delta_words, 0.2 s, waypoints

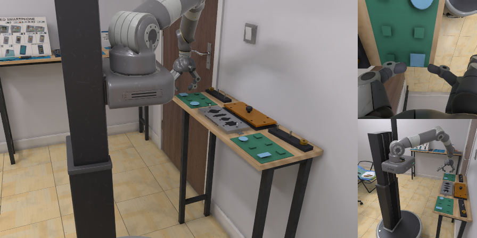R 41 541 1605, 0 100 0, -92 -1 -40, 48, tips 0 -37 158, 30 125 157, 0 34 160, -30 125 157. Base. Camera 1427, 1 40 91, 100 -3 0

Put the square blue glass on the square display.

R down 2 tipaway 0t500500500i500500500m500499500r500499500 B500500500
